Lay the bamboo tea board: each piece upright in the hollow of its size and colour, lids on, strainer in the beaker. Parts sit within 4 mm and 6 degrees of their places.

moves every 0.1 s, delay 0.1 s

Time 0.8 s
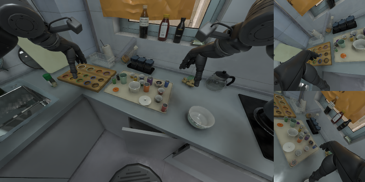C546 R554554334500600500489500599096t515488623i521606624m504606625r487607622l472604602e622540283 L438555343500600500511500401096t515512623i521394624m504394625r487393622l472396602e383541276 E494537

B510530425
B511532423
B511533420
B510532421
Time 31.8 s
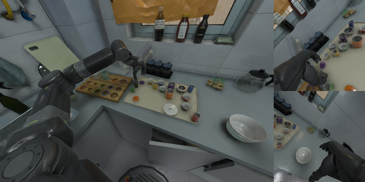C544 R603554281500600500551500586096t515488623i521606624m504606625r487607622l472604602e628541199 L502586375500600500432500427056t515489624i524418625m506418625r490460566l479461559e413557332 E532537

L550499474500513500500e534498515
L549500475500512500500
L549502474499511499500
L549503475500511499500
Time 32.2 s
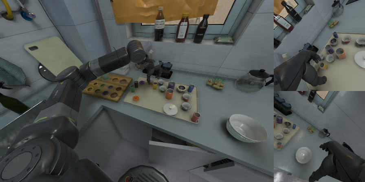C545 R603554281500600500551500586096t515488623i521606624m504606625r487607622l472604602e627541199 L522587365499600500420500440056t515489624i524418625m506418625r490460566l479461559e427557337 E532537

L549505475500510499500
L542508478500508500500
L531511483500506500500e526503503
L518512490
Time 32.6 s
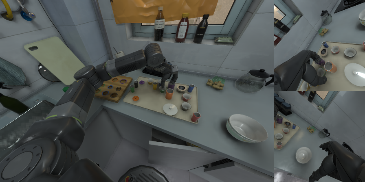C544 R603554281500600500551500586096t515488623i521606624m504606625r487607622l472604602e627541199 L540591356499600500413499450056t515489624i524418625m506418625r490460566l479461559e442559340 E532537

L507511495500501499500
L500509498
L498505500
hold
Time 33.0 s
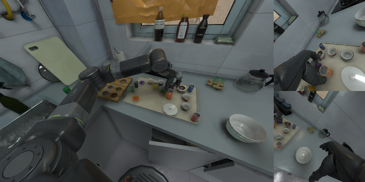C544 R603554281500600500551500586096t515488623i521606624m504606625r487607622l472604602e627541199 L542595355500600500413500451056t515489624i524418625m506418625r490460566l479461559e443560340 E532537

L499500500
hold
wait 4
L498499500
hold
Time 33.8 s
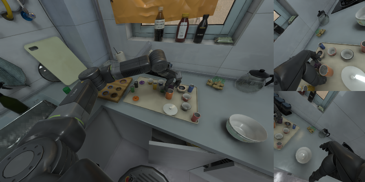C544 R603554281500600500551500586096t515488623i521606624m504606625r487607622l472604602e627541199 L542595355500600500413500451056t515489624i524418625m506418625r490460566l479461559e443560340 E532537

L498499500
hold
hold
hold
L499506499
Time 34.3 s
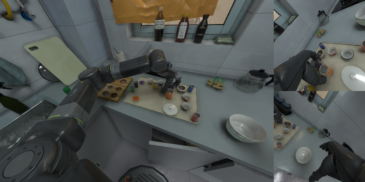C544 R603554281500600500551500586096t515488623i521606624m504606625r487607622l472604602e627541199 L542595356500600500413500451056t515489624i524418625m506418625r490460566l479461559e443561340 E532537

L499513499
L499518499
L499517500t500497500i500503500m500502500
L499513500i500502500
